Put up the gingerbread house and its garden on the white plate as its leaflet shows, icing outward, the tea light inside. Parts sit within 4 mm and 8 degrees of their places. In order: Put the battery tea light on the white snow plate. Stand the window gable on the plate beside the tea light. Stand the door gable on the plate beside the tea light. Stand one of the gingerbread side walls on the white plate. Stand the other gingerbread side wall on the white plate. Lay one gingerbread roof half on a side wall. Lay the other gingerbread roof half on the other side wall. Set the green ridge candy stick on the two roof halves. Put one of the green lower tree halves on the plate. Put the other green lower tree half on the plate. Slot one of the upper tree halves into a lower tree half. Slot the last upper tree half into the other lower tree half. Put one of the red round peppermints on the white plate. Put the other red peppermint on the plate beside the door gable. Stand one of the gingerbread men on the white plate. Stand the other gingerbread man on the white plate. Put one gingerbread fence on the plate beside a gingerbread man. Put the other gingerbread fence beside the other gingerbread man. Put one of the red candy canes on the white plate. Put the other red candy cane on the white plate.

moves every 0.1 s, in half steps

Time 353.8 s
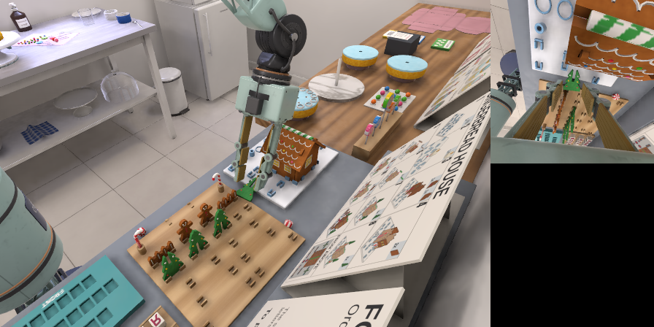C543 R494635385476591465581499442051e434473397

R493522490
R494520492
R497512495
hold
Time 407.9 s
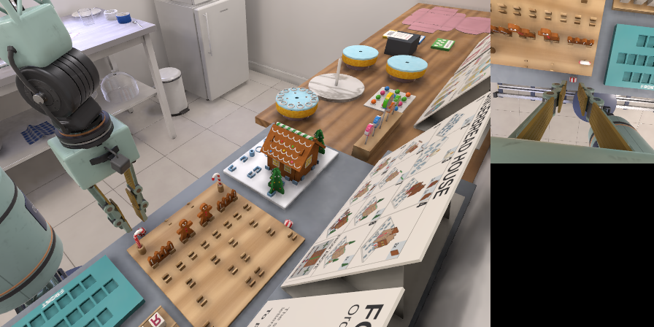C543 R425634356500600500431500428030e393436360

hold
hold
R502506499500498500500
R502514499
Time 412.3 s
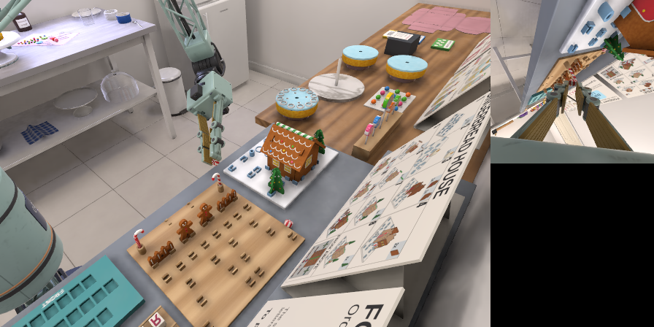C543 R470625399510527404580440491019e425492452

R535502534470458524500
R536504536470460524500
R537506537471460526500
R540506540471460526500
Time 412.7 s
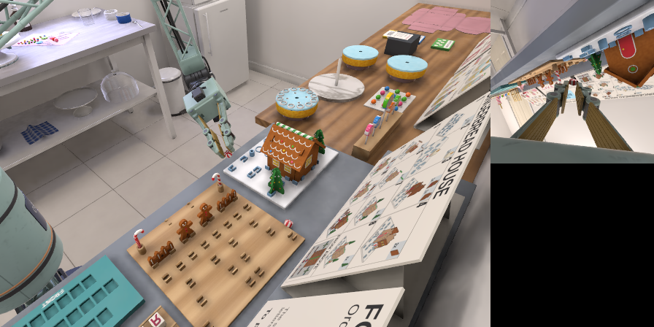C543 R478626407532511406587458525018e424502463

R544508543472458525500
R549508549472458525500
R552510554473460527500
R559518560473460527500
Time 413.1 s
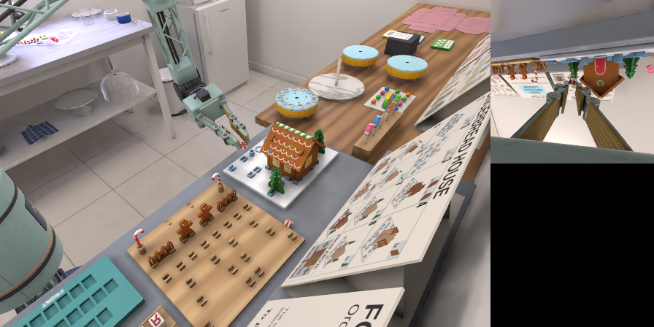C543 R489627417556503417582482554018e422509470

R564522564474462524500
R552530554479468520500
R533536535487476513500
R514536515
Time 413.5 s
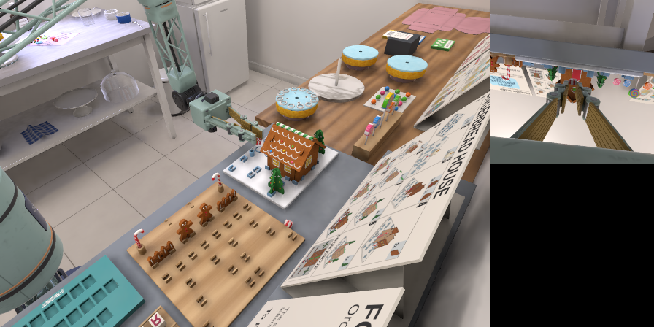C543 R498633427569500428572500569018e423516473

R504530504499492503500
R500518500
hold
hold
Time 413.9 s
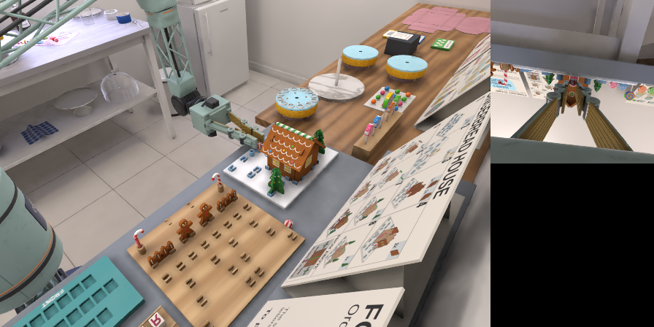C543 R498637427571500430570500571018e424520474

hold
hold
R500504500
R500508500
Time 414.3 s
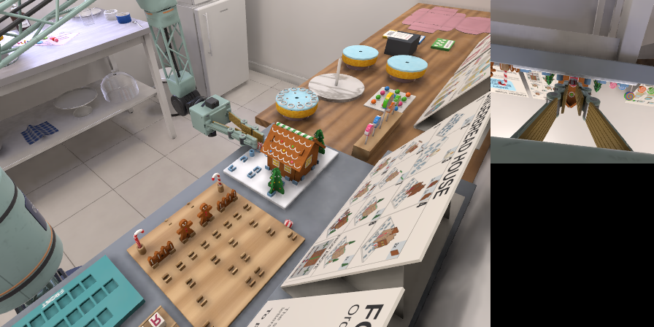C543 R498637427571500430570500571018e424520474

R500512500
R500512500
R500510500
R500508500
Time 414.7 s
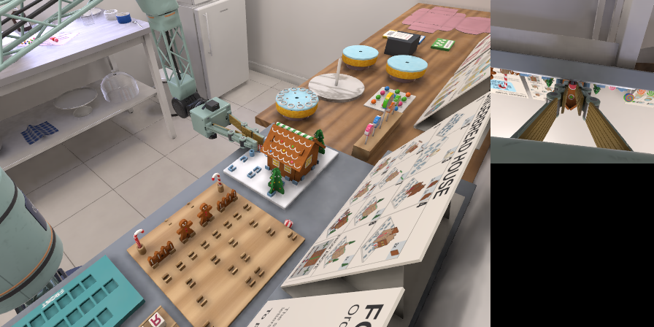C543 R498639427571500430570500571018e425522474

R500506500
hold
R500500500
hold
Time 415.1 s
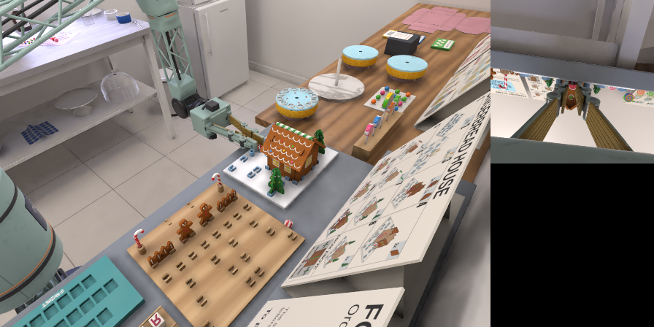C543 R498639427571500430570500571018e425523475

hold
hold
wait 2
R500500500500500500505
hold
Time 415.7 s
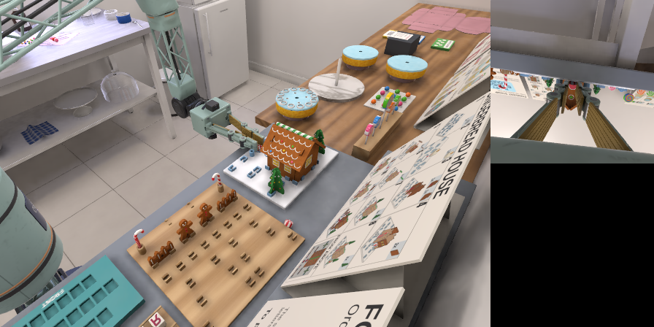C543 R498639427571500430570500571019e425522475

hold
hold
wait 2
R500488500
R500472500
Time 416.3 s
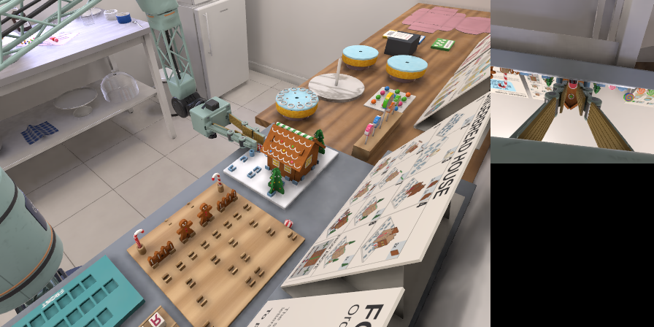C543 R498638427571500430570500571023e425522474

R500444500
R502422499
R503404492511508499500
R504400482521516501500
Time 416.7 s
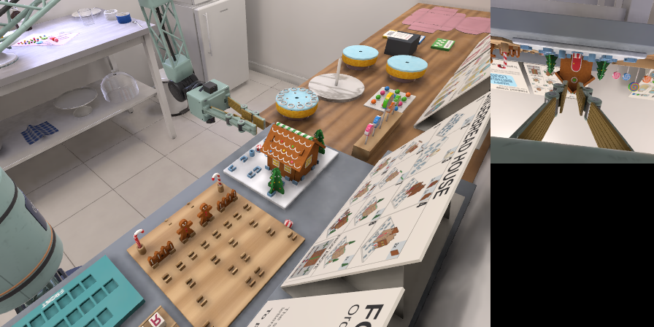C543 R498621426569504428572497569023e420506470

R510408466530522501500
R514426448536526500507
R519448436538528499500
R519466435538528501500
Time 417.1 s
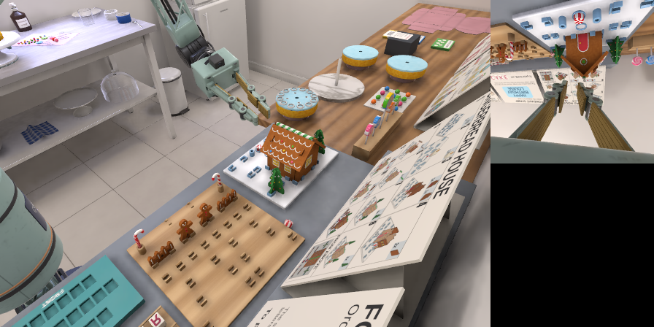C543 R502607415555523420583481552030e415482454

R519484439538528501500
R516492443538528501500
R516498447538526501500
R514500448538526501500
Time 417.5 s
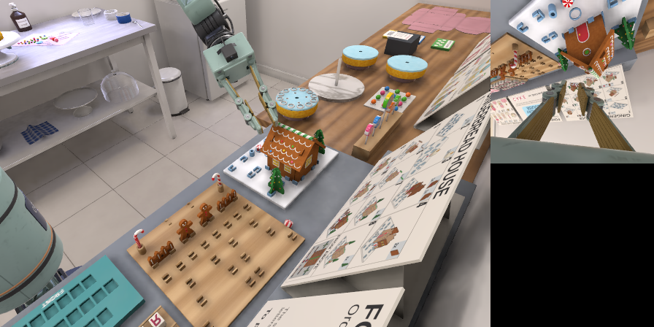C543 R505605403538546420592471527030e416470438

R515504450540526500500
R514508453540526500500
R512508453541526502500
R513510455541524502500
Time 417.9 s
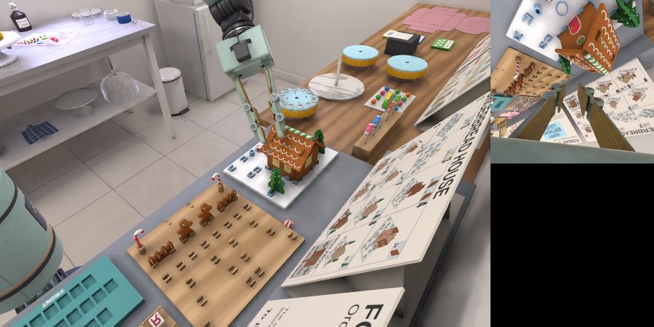C543 R508607393523567430594467499030e417463422

R512512453540524500500
R513514455540526500500
R514516453541526502500
R514518453541526502500
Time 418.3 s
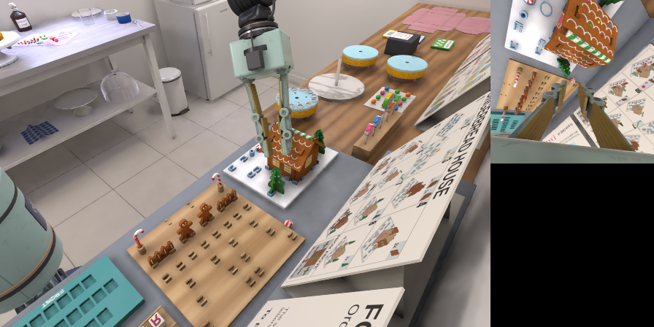C543 R511610385512583445592470476030e419459405

R513522451540526500500
R514524448540526500500
R516530443540526500500
R518536437540526500500
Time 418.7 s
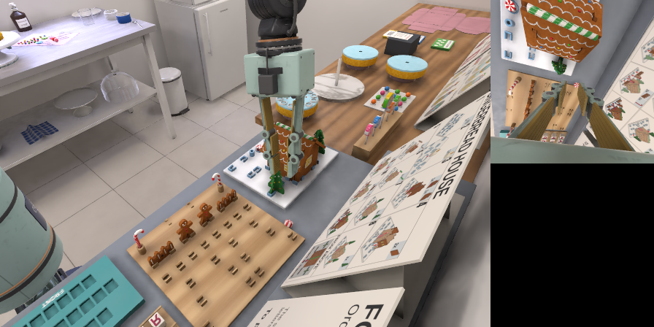C543 R514615374503595468585481451030e422458387

R519550432540524500500
R519564427539524498500
R517566440533520499500
R510558461524514499500
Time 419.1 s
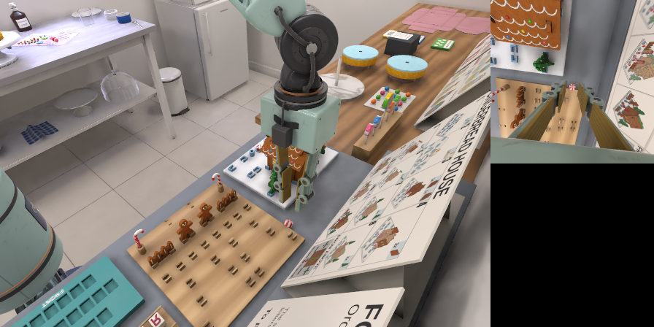C543 R519628359499600495574498433030e430464368

R504544485514508497500
R499528494
R496512500
hold
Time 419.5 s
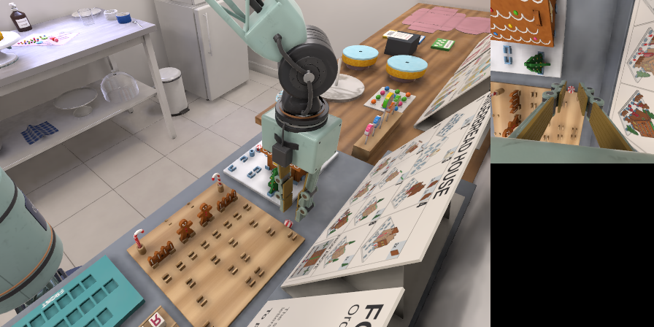C543 R519633358500600500572500431030e433468363

hold
hold
R500508500
R500516500501500502500
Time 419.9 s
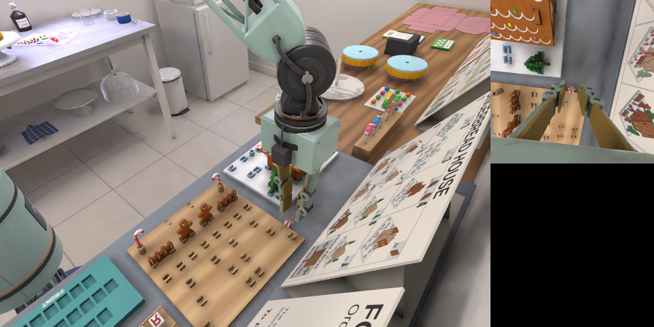C543 R519634358500600500572500431030e433468363

R499528498
R499532498
R498528501
R500520500
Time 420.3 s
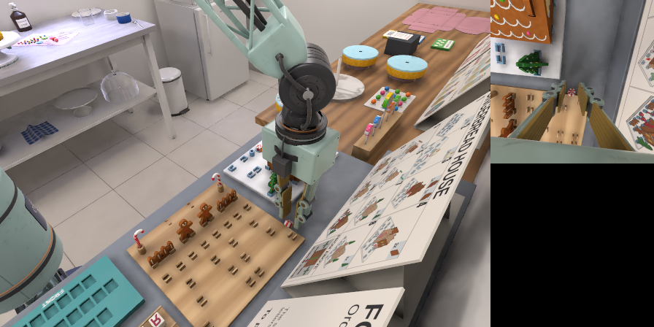C543 R518640358499600500572501431030e436471363

R500510500
hold
hold
R500500500500500500487
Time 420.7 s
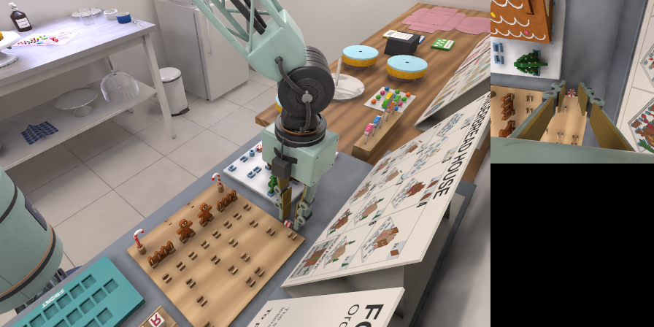C543 R518640358500600500572500431030e436472363

hold
hold
hold
R500500500500500500497
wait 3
R500486500
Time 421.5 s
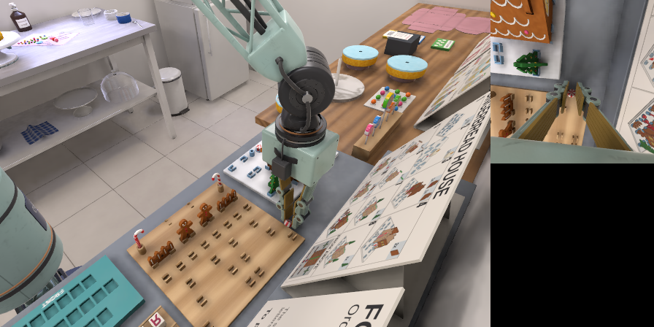C543 R518640358499600500572500431019e436472363

R500472500
R500452500
R500442504499502498500
R494432519500510496500
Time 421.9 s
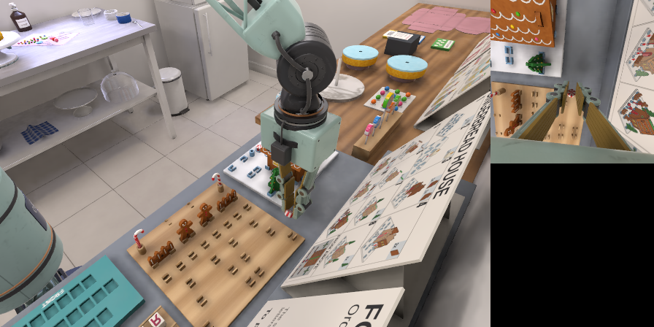C543 R518630358501600500572499430019e432467363

R484430539500518491500
R475436566500530487500
R467442586500538482500
R467456586502542481500
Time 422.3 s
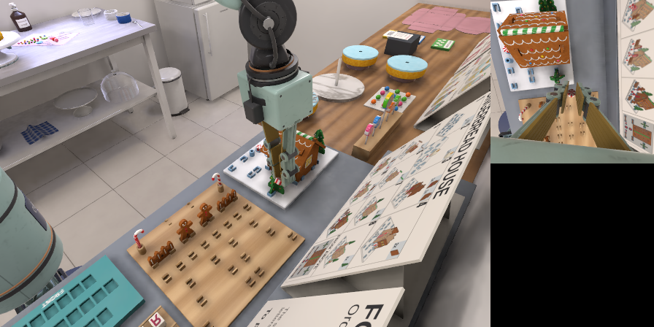C543 R513617373513599498553492415019e418453371

R471466575502542481500
R478478563503538483500
R482484554502534486500
R486488543503530487500
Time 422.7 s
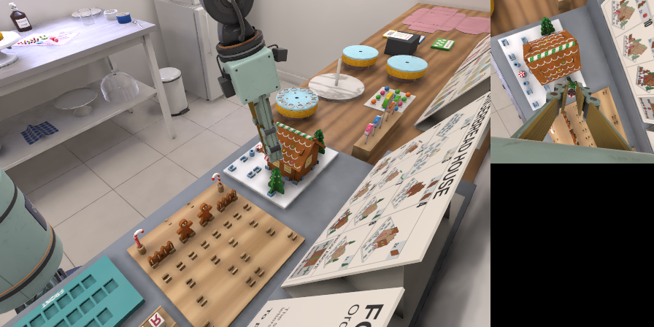C543 R508612386525597494526487404019e408445381

R487490540503530487500
R486490539501528488500
R489492539501528488500
R489494537501526488500
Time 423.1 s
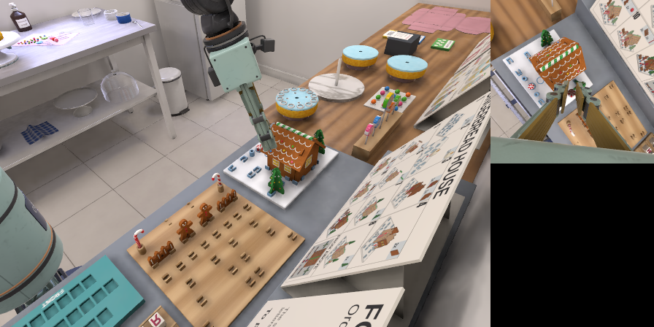C543 R505610394532594489504487401019e402442388

R487494536500526487500
R487494536500526487500
R490496539500526487500
R488498538501526488500
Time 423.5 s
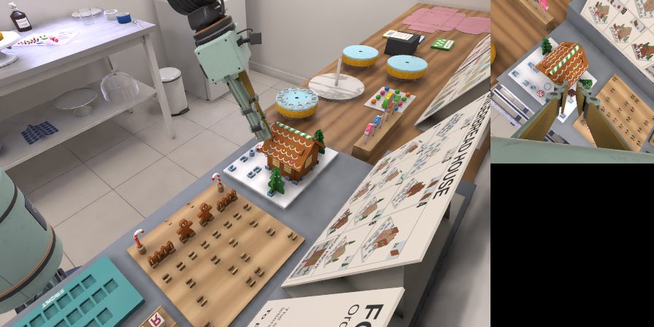C543 R503609401537591483487488402019e399441395

R489498539501528488500
R489500544500530487500
R487504554499532485500
R486508561498532483500
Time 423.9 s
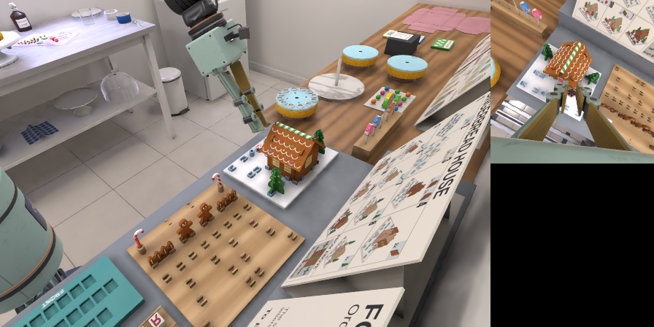C543 R500610412542587474462491408019e398442405

R489514562498532483500
R494532564501532484500
R506552551502532486500
R522568525500528487500
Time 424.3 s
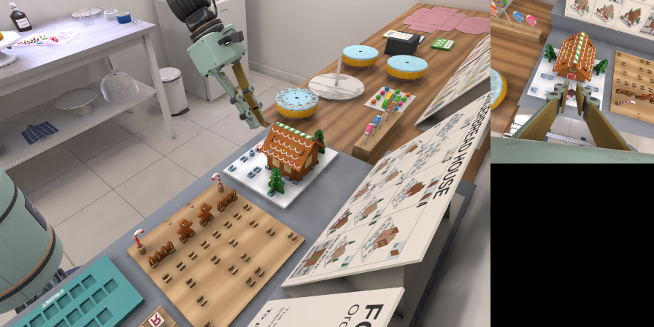C543 R500617423544582464440497420019e401450420

R533578494499520489500
R537578477501512493500
R535564471502506495500
R527542478
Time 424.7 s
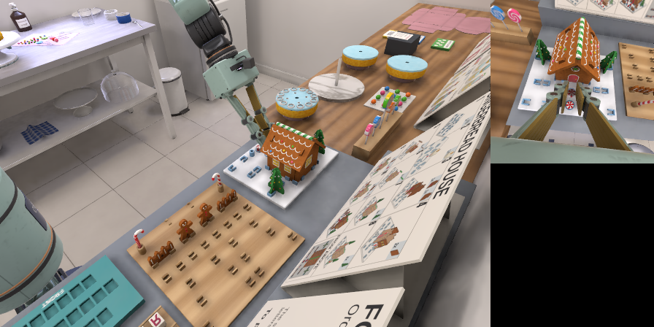C543 R507632419544580459433499426019e415463426

R513522487
R504508494
hold
hold
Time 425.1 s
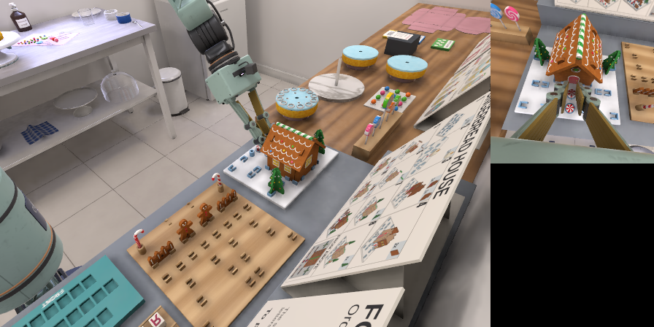C543 R508634418545580460433500425019e417465425

hold
R499502498
R499504498
R500508500
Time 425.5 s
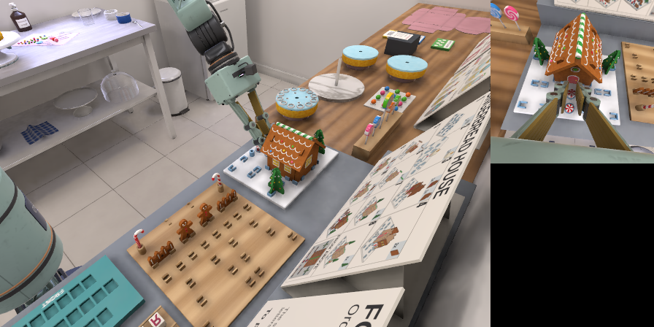C543 R508635418545580460434500425019e417465425

R501510502
R500512500
R500510500
R500508500
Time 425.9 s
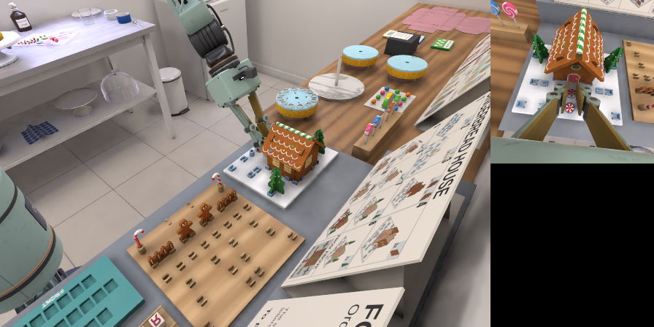C543 R508637418545580460434500425019e419466426

hold
hold
R500502500500500500507
hold
hold
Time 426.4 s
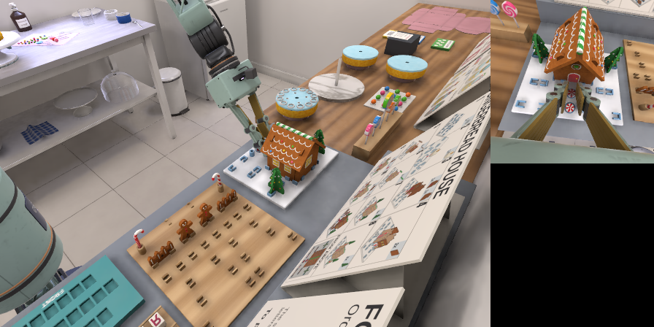C543 R508637418545580460434500425023e419467426

hold
hold
hold
R495492503
R489480510
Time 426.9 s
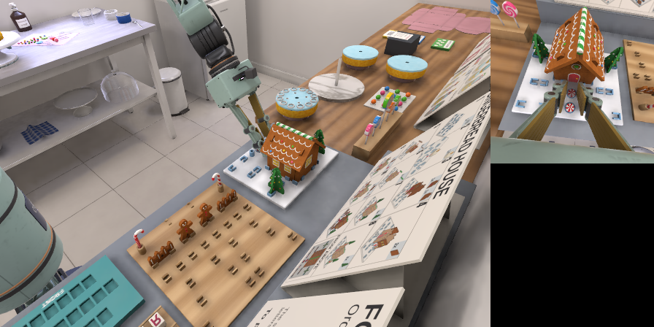C543 R508637418545580460434500425026e418466426

R480466517
R474458520
R469456505500494504500
R463458480500484509500
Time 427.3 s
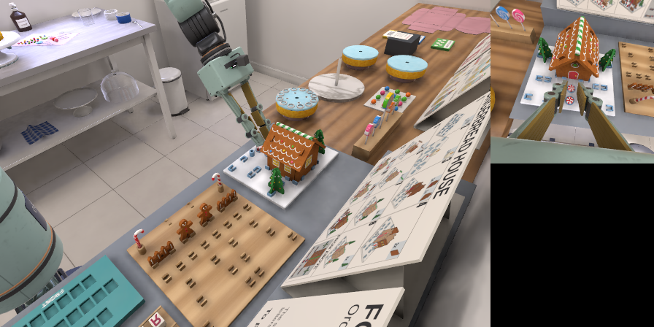C543 R503630422546580460434500425026e411460425

R456462448498472514500
R448466428499462521492
R450474422501456524500
R458482430501456524500
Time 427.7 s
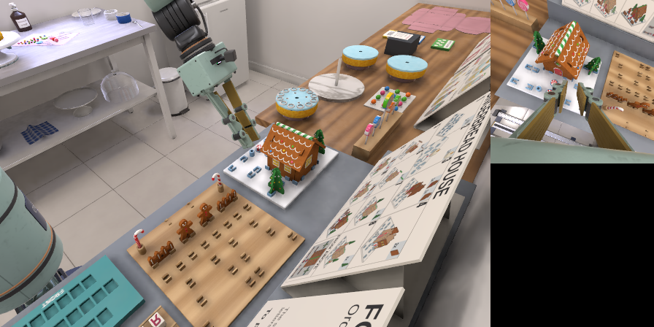C543 R493621409545585472458492410026e402447410

R469490444500460522500
R477492455499466521500
R481494463498470519500
R482496469499474516500
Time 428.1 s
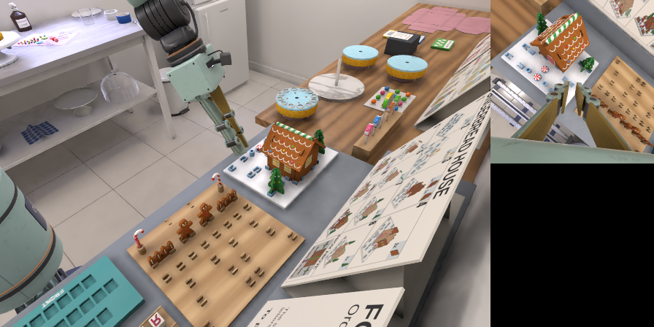C543 R487619399539591483485488402018e397440396

R485498474500478513500
R487498475499480512500
R488498477499480512500
R487498475499478512500
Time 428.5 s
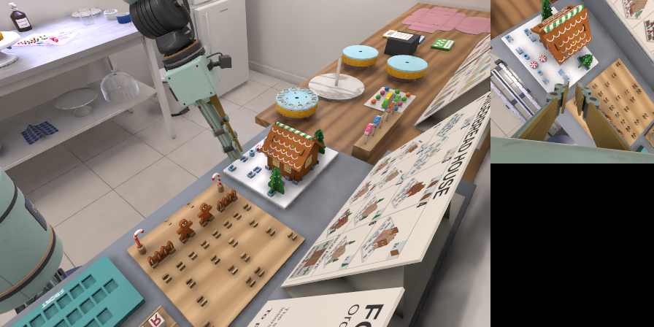C543 R484618393533594488502487401018e396438390

R486498478499478512500
R486498478499480512500
R489498479499480512500
R488498477498478510500
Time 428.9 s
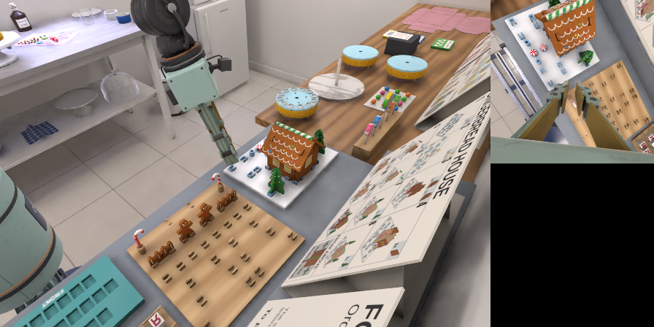C543 R482618388527596493518487403018e395437384

R487498475499476512500
R484498472500476513500
R485496470500476513500
R480496465500472513500
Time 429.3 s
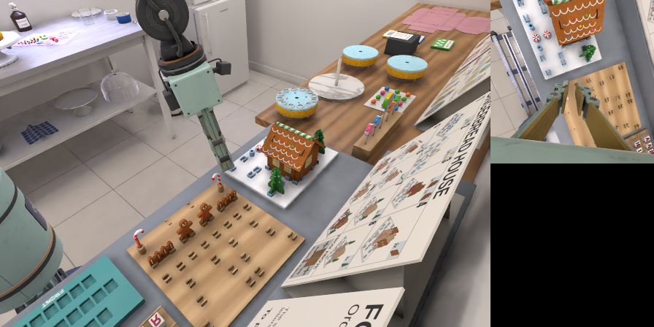C543 R479617383520598496536489407018e395437379

R477498454499466516500
R474498444500464518500
R465502430499462521500
R459506418499462521500
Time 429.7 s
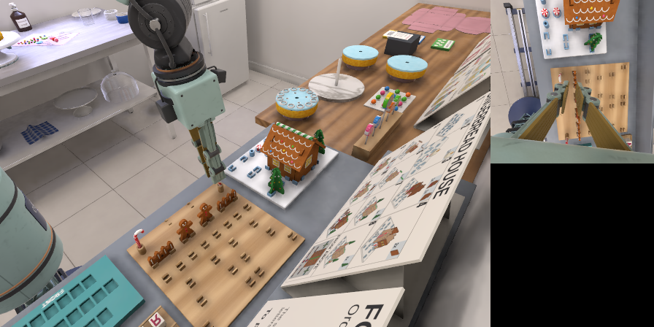C543 R473617371509600500560495420018e396437371

R463514427497468517500
R475522450497478513500
R487524475
R496520488
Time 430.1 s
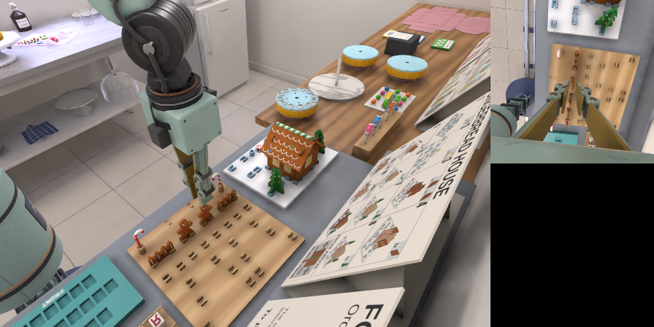C543 R467621360500600501573501431018e399439364

R499508498496498502500
R501502502
hold
hold
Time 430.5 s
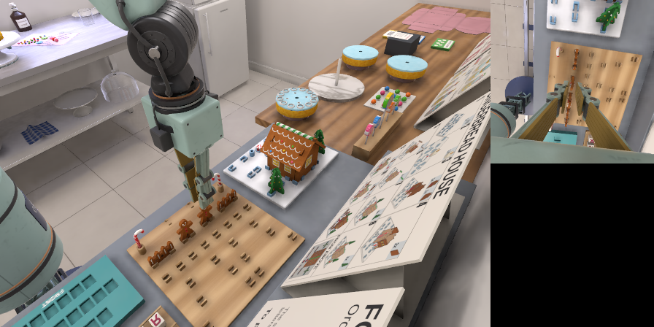C543 R467622359499600500573500432018e401440364

R500510500
R499520498
R500534500
R498542501
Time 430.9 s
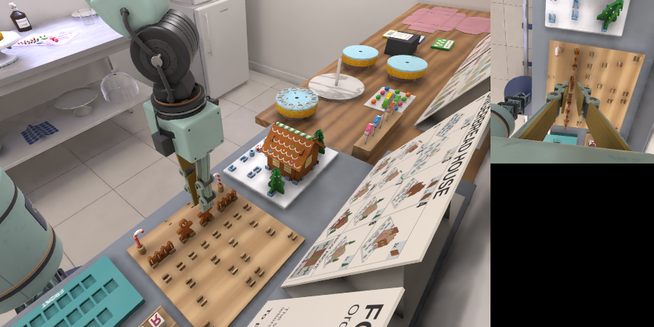C543 R467626359499600500573500432018e404442364

R500536500
R499524498
R499510498
R500504500
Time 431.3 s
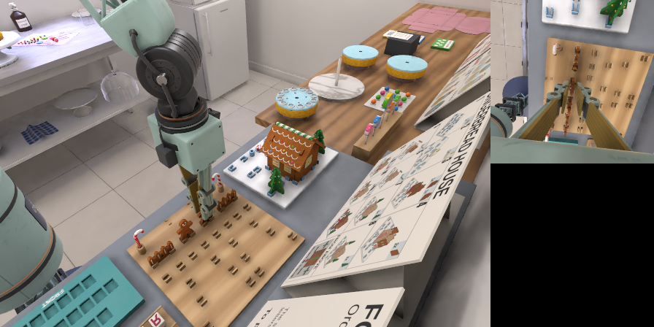C543 R467631359499600500573500432018e408445364

hold
R498500501500502500489
hold
hold
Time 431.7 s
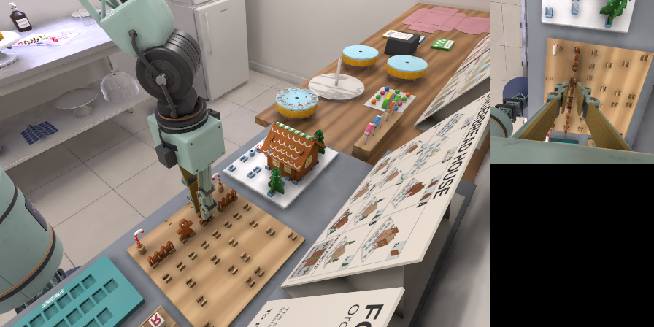C543 R467631359499600500573500431014e408445364

hold
hold
hold
R500488500
R500472500
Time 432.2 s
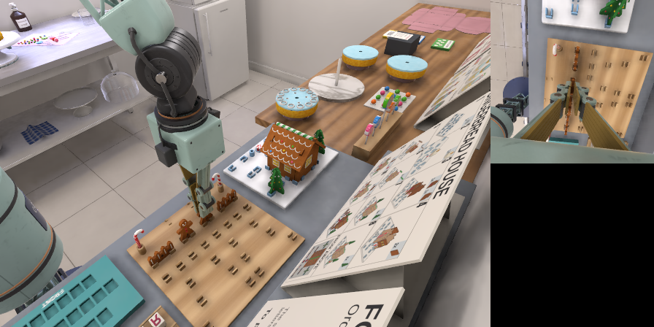C543 R467630359499600500573500431007e407445364

R501454502
R504442504
R520432521500498500500
R537428542
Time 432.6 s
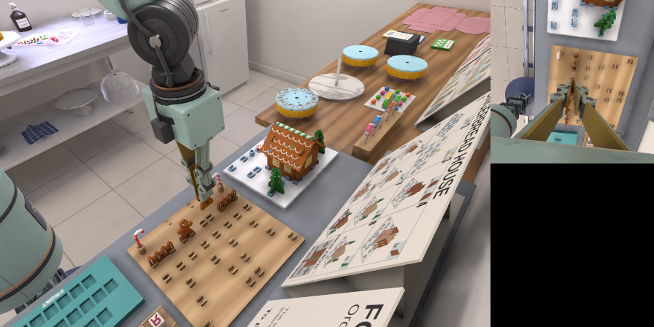C543 R469617362500600500573500432007e399439365

R556434566
R567440580
R575450590
R576456592
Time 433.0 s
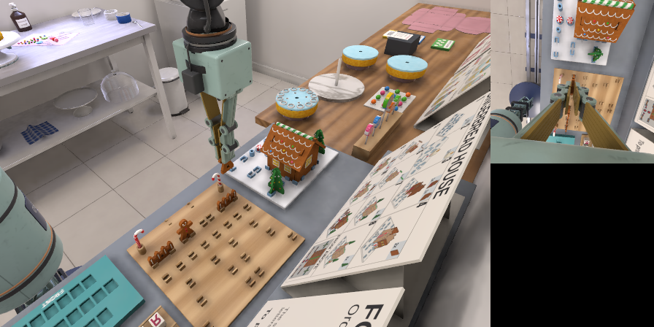C543 R483604379499600499573500432007e398438374

R579464594502498499500
R580468596
R583474597
R583480597
